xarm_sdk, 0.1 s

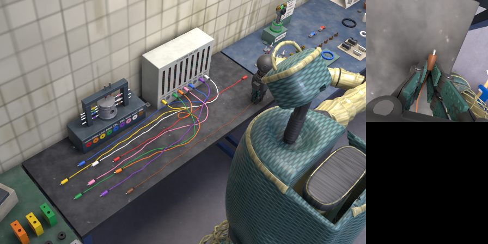R 467 -516 844, -1 -3 -100, -100 2 1, 12. Base. Camera -266 881 2312, 44 -51 -74, -70 -71 7
arm.set_servo_cartesian([466.7, -515.8, 844.1, 179.3, -1.6, -91.1])
arm.set_gripper_position(92)
base.move(0.0, 0.0, 0.0)

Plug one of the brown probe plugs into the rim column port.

arm.set_servo_cartesian([489.4, -510.2, 865.1, 179.5, -1.8, -86.4])
arm.set_gripper_position(48)
